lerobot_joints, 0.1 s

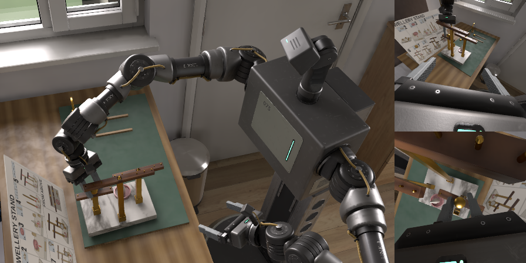R joints 100 14 -130 50 -54 55 -156, 656 -196 188, -17 39 -90, 92 39 0, 33. L joints 88 67 -79 144 -34 -4 -89, 416 142 356, 33 -83 -46, -94 -30 -13, 110. Torso joints 799. Base. Camera 886 645 1503, -38 -53 -76, -87 49 9
{"right_j1.pos": 99.8, "right_j2.pos": 14.4, "right_j3.pos": -130.2, "right_j4.pos": 49.7, "right_j5.pos": -53.9, "right_j6.pos": 55.0, "right_j7.pos": -156.0, "right_grip.pos": 30, "left_j1.pos": 87.7, "left_j2.pos": 66.8, "left_j3.pos": -79.4, "left_j4.pos": 143.9, "left_j5.pos": -33.9, "left_j6.pos": -4.4, "left_j7.pos": -88.9, "left_grip.pos": 100, "t1.pos": 798.9, "forward.pos": 0.0, "left.pos": 0.0, "turn_left.pos": 0.0}

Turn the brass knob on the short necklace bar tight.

{"right_j1.pos": 99.8, "right_j2.pos": 13.5, "right_j3.pos": -132.0, "right_j4.pos": 48.4, "right_j5.pos": -53.3, "right_j6.pos": 57.2, "right_j7.pos": -157.5, "right_grip.pos": 14, "left_j1.pos": 87.7, "left_j2.pos": 66.7, "left_j3.pos": -79.4, "left_j4.pos": 143.8, "left_j5.pos": -33.9, "left_j6.pos": -4.4, "left_j7.pos": -88.9, "left_grip.pos": 100, "t1.pos": 798.9, "forward.pos": 0.0, "left.pos": 0.0, "turn_left.pos": 0.0}
